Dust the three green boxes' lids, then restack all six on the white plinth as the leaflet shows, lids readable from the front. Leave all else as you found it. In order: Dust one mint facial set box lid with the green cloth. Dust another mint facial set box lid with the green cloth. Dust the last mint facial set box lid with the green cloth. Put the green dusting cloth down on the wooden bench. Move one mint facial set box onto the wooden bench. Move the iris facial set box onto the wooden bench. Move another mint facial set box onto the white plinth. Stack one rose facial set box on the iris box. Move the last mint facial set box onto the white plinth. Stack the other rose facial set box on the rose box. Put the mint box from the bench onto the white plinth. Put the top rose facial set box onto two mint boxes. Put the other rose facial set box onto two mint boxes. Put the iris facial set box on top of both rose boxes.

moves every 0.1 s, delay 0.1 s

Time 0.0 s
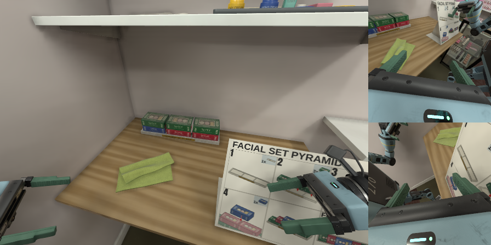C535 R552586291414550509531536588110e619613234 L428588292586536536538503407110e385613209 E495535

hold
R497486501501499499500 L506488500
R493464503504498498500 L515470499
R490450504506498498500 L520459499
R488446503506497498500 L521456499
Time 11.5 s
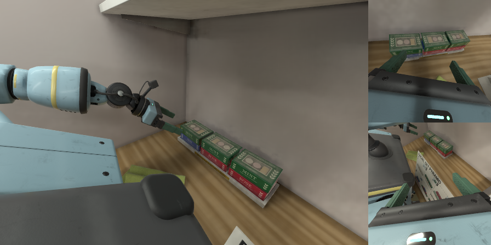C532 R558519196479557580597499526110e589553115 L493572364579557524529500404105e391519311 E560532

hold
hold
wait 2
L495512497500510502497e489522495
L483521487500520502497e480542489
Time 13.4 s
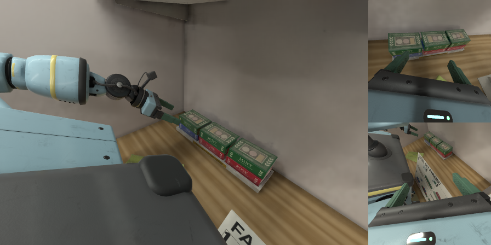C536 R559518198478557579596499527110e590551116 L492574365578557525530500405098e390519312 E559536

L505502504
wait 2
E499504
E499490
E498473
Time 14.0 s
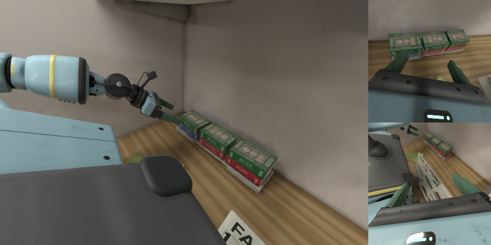C536 R559517197478557579596499527110e589550116 L492574365578557525530500405098e390519312 E559536

E498465
E500514
hold
hold
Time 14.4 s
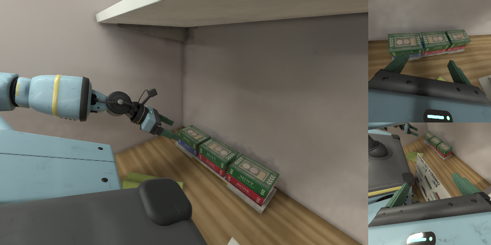C531 R559519197478557579596499527110e589552114 L491576364578558525530499405098e388521310 E559531

hold
hold
hold
R503499503 L503503502
R502495502500500500500e498494498 Le501496503
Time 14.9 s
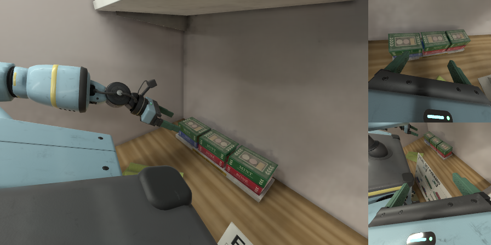C534 R559518197478557579596499527110e589551115 L491575365578558525531500405098e389520311 E559534

R502489502e496488496 Le501491506
R502485502e495484496 L502502502e501487508
R501484501500500500500e495483497 Le501485510
R499483499e495482497 Le502484511
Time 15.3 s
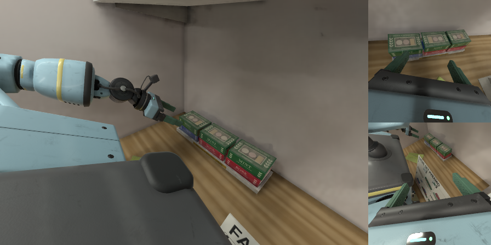C537 R560517198478557579596499527110e588550114 L493580366578558524530499405098e390520313 E559537

R499484499e495483497 L499500499e502485510
R501488501e495486497 L500500500e501488508
R502493502e497492498 Le501492506
R502498501e498497499
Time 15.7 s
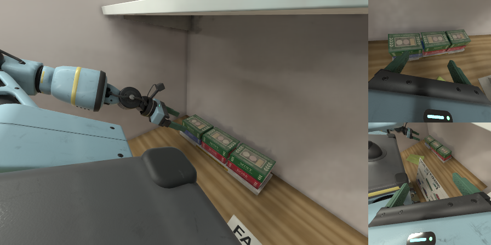C537 R564519200478557579596499527110e590551115 L497587368578558524530499405098e394523320 E559537

hold
hold
hold
hold
L491505494500506501500
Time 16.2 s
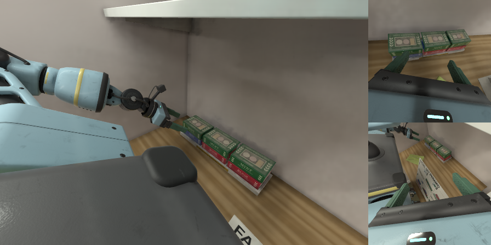C537 R564519201478557579596499527110e590552115 L497588368578558524530499405098e395522321 E559537

L482511487500513503500e481529486
L478514483500516503500e484525486
L474517480500520503500e486522486
L468520476500524504500
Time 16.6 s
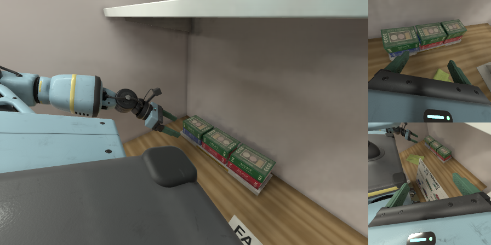C537 R564519201478557579596499527110e590552115 L491592364578561513516500401098e389531316 E559537

L464522474500526504500
L462523474500526504500
L461524474501526505500
L461524475502526505500
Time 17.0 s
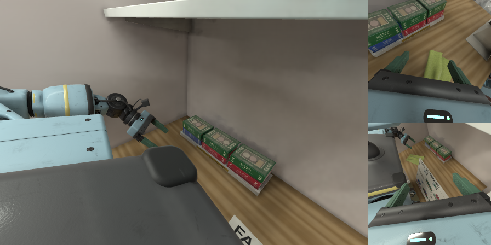C537 R565519201478557579596499527110e590552115 L476602353574565484479500402098e385539311 E559537

L465521478502524505500
L471517483501519504500e500502500
L481512488501512503500
L489507494501507502500
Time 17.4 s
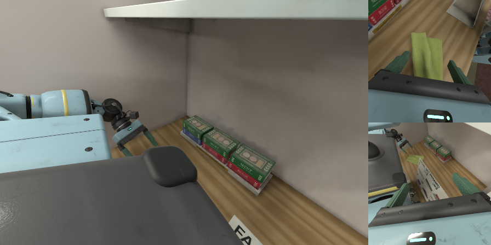C537 R564519201478557579596499527110e590552115 L462611343561570463448500415098e384540310 E559537

R500500500
L499501500
hold
hold
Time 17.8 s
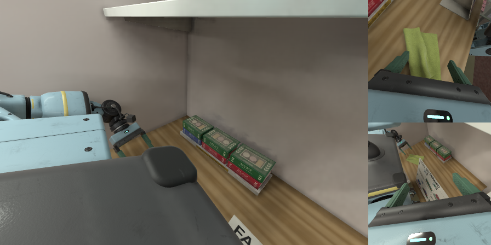C537 R564519201478557579596499527110e590552115 L459612341558571460443500418098e384540310 E559537

L507515497500501500500
L515531494
L519538493500501500500
L518536494500501500500
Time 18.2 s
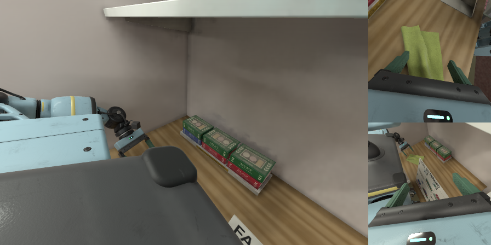C537 R564519201478557579596499527110e590552115 L463621340557571459442500419098e386542314 E559537

L512530496e510513518
L506525498e507511512
L502521499e506509509
L500518500
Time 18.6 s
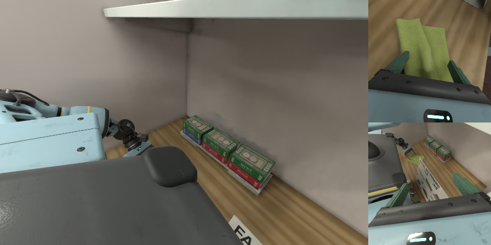C537 R564519201478557579596499527110e590552115 L468634338557571458441500419098e390547322 E559537

L500511500
hold
hold
L499501500500501501490
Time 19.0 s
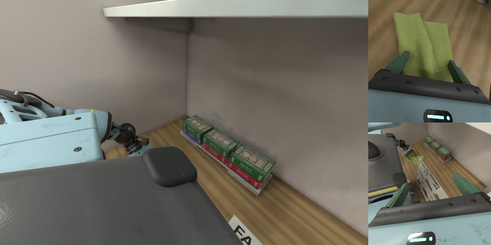C537 R564519201478557579596499527110e590552116 L468637338557571459441500419098e391549324 E559537

L499501500500501501490
L500500500500500501490
L499500499499500501490
L499501499499500501490
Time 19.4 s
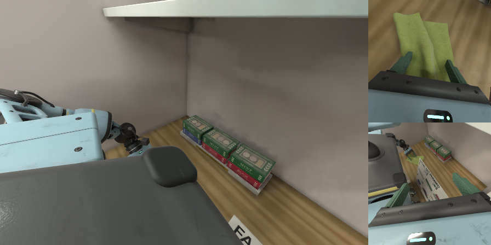C537 R564519201478557579596499527110e590552115 L468637338557571459441501420078e391549324 E559537

L500501499499500500460
L500501500500500500460
L499501500500500501460
L499500499500500501490
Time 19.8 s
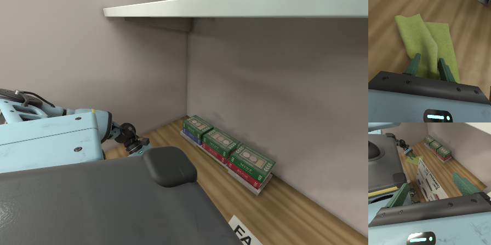C537 R564519201478557579596499527110e590552115 L468637338557571458440501420038e392549324 E559537

L499500499499500500490
L500501500499500500490
L500501500500500500490
L500500500500500501494
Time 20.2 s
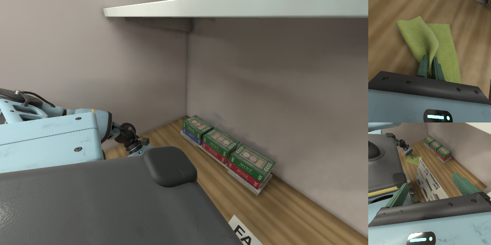C537 R564519201478557579596499527110e590552116 L468637338557571458440500420012e392549324 E559537

L500500500500500501493
L500501500
hold
hold
hold
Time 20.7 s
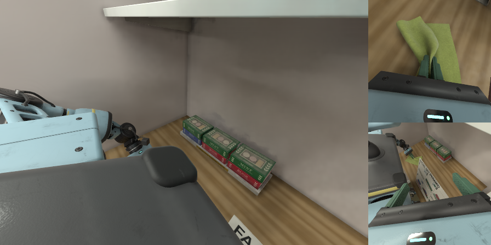C537 R564519201478557579596499527110e590552116 L468637338556571458440500420007e392549324 E559537

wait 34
L494483504
L489465509
L486458510
L488458511e489490481
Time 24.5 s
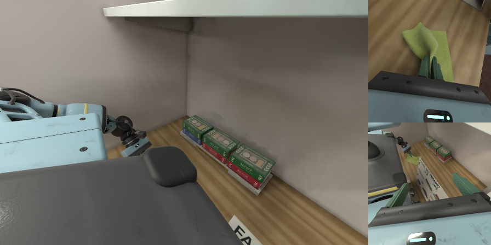C537 R564519201478557579596499527110e590552115 L465628340556571458441500420007e389546320 E559537

L494461515500498499500
L501464521500495499500
L514470530499489499500
L526475539499483499500
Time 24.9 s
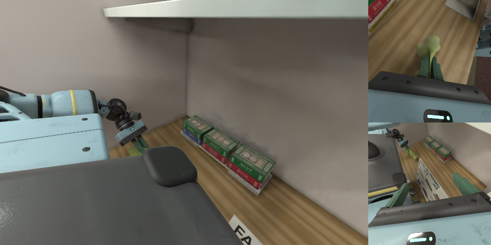C537 R564519201478557579596499527110e590552115 L463612348559571462445500416007e386542315 E559537

L533478543499480498500
L534479545499479498500
L533480544499480498500e512502518
L533480544500480498500e513501518
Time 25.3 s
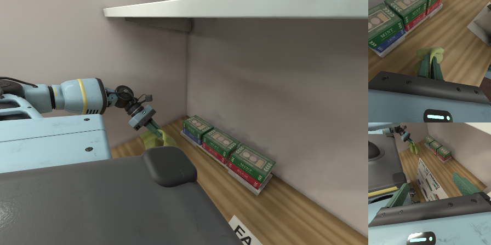C537 R564519201478557579596499527110e590552115 L476602367569569479471500404007e390541321 E559537

L533479545500480498500e515500520
L532479545500480498500e516499520
L527483538501482499500
L521488529501486499500
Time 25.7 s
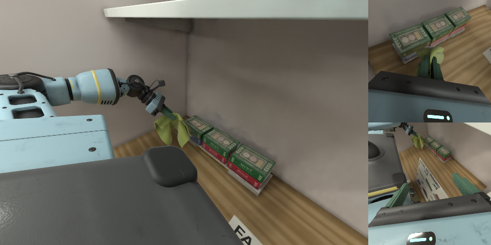C537 R565519201478557579596499527110e590552115 L490593386574567499500499400007e397542330 E559537

L513492519501491499500
L506496509
L501498504500498500500
hold
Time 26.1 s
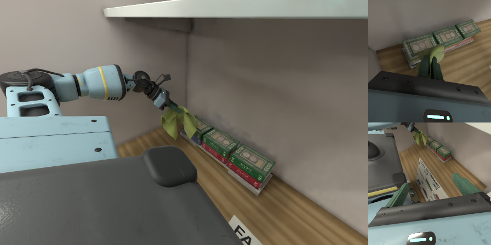C537 R564519201478557579596499527110e590552115 L495590393574566508510500401007e401541334 E559537

hold
hold
hold
hold
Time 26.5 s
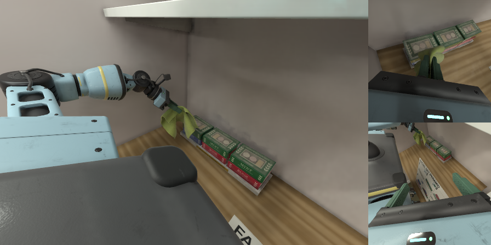C537 R564519201478557579596499527110e590552115 L494590393574566508511500401007e401541335 E559537

hold
hold
hold
hold
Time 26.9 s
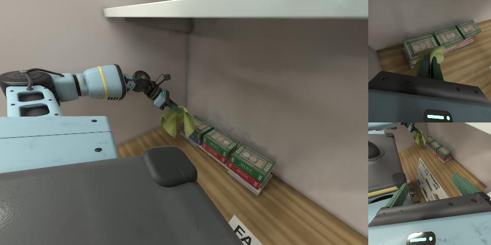C537 R564519201478557579596499527110e590552115 L494590393574566508511500401007e401541335 E559537

hold
hold
hold
hold
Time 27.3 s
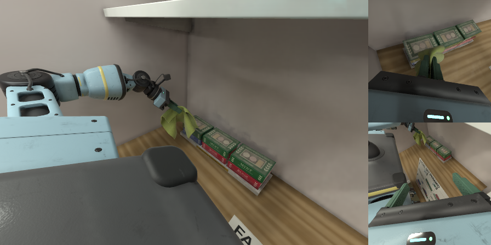C537 R564519201478557579596499527110e590552115 L494590393574566508511500401007e401541335 E559537

hold
hold
hold
hold
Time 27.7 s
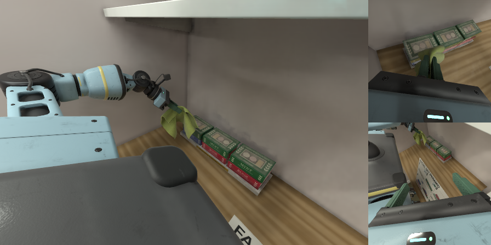C537 R564519201478557579596499527110e590552115 L494590393574566508511500401007e401541335 E559537

hold
hold
hold
hold
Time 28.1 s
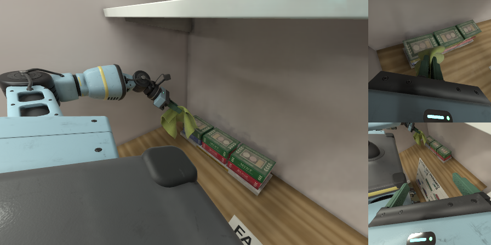C537 R564519201478557579596499527110e590552115 L494590393574566508511500401007e401541335 E559537

hold
hold
hold
hold
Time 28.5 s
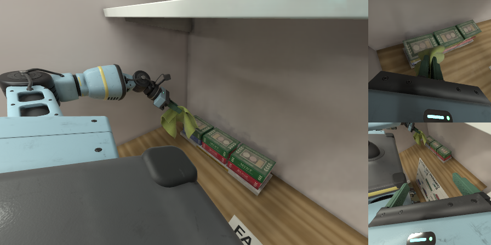C537 R564519201478557579596499527110e590552115 L494590393574566508511500401007e401541335 E559537

hold
hold
hold
hold
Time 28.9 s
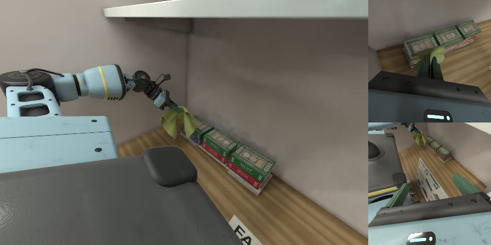C537 R564519201478557579596499527110e590552115 L494590393574566508511500401007e401541335 E559537

hold
hold
hold
hold
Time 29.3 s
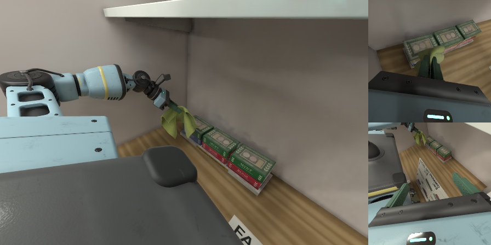C537 R564519201478557579596499527110e590552115 L494590393574566508511500401007e401541335 E559537

hold
hold
hold
hold
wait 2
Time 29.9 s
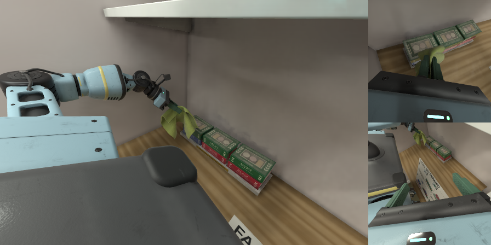C537 R564519201478557579596499527110e590552115 L494590393574566508511500401007e401541335 E559537

hold
hold
hold
hold
L512498520500497502500
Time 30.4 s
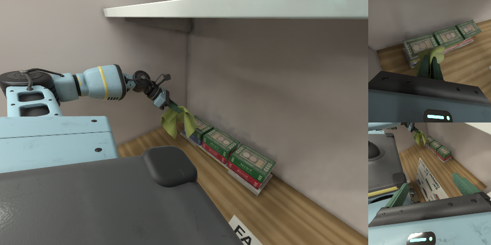C537 R564519201478557579596499527110e590552115 L494590393574566508511500401007e401541335 E559537

L523496540500494504500
L529498547499493506500
L526502544499493506500
L520516531
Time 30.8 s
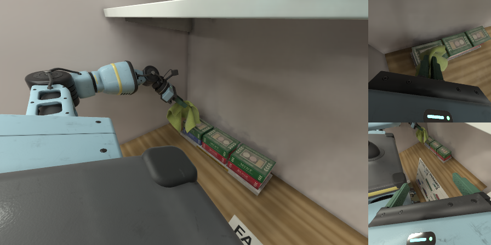C537 R564519201478557579596499527110e590552115 L502589406570570512517500401007e411544344 E559537

L513530517
L508535507
L505534502
L502532499
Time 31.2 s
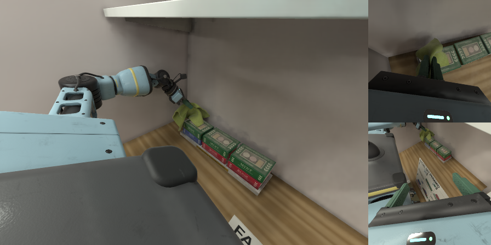C537 R564519201478557579596499527110e590552115 L508599416568572514520500402007e422549350 E559537

L501527498
L500521498500499501500
L500513499
L500509498
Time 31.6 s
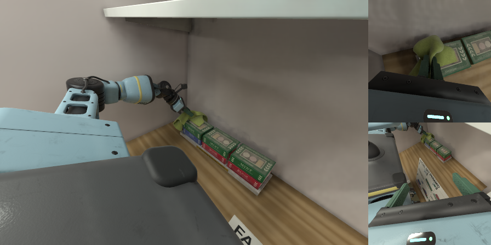C537 R564519201478557579596499527110e590552115 L509610415568572515521500402007e423551351 E559537

hold
hold
hold
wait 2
L504505494499502501500
